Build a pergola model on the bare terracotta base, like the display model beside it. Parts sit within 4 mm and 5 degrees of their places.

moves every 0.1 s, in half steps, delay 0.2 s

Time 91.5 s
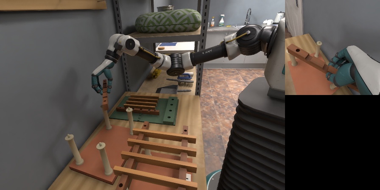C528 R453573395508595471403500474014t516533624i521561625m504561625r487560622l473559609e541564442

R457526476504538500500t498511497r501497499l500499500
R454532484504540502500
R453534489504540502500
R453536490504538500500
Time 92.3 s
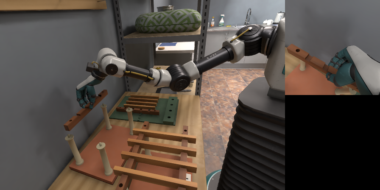C528 R434585386494596474403501526014t515532624i521561625m504561625r488559622l473558609e536568406

hold
hold
hold
hold
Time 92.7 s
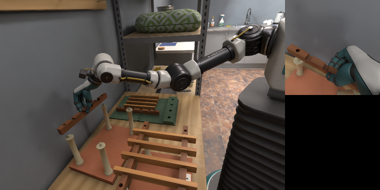C528 R431588385492597476406500533014t515532624i521561625m504561625r488559622l473558609e535564400

R504496500
R504498500
R504500500
R502502500
R502504500500498500500
R502504500
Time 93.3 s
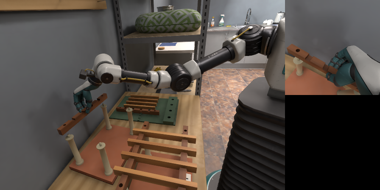C528 R431589385492597476406500533014t515532624i521561625m504561625r488559622l473558609e535565400

R504506502
R504508500500498500500
R504508500
R502508500
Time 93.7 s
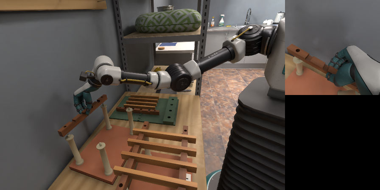C528 R430591385492597476405500533014t515532624i521561625m504561625r488559622l473558609e535565400

R504506500
R504506500
R504506500m500499500
R504506502
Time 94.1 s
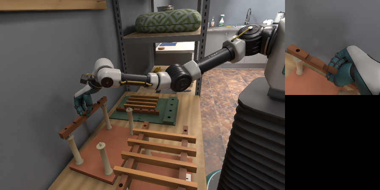C528 R430593385492597476405501532014t515532624i521561625m504561625r488559622l473558609e536565400

R506506501
R506506501
R504506500
R504506500
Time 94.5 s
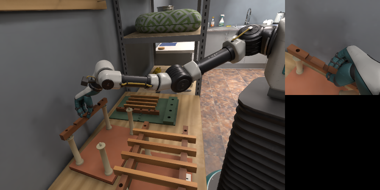C528 R430595385492597476405501532014t515532624i521561625m504561625r488559622l473558609e536566401

R504506500
R504504500
R504502500
R504496500
